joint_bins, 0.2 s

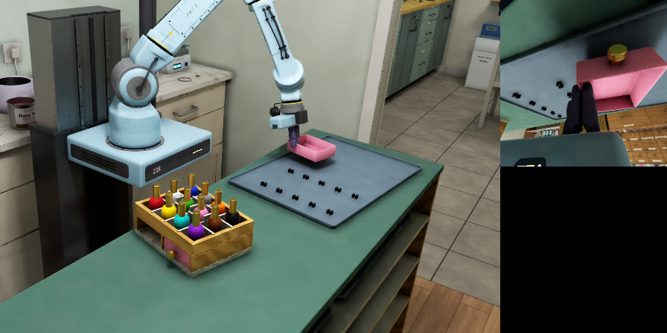R joints -55 35 -23 121 2 18 38, 454 243 948, 25 -6 -97, 22 97 0, 2. Torso joints 579. Base. Camera 1105 -1088 1524, -47 78 -41, 84 54 7

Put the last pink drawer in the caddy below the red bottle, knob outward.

140 110 129 138 118 131 111 0 128 128 128 128
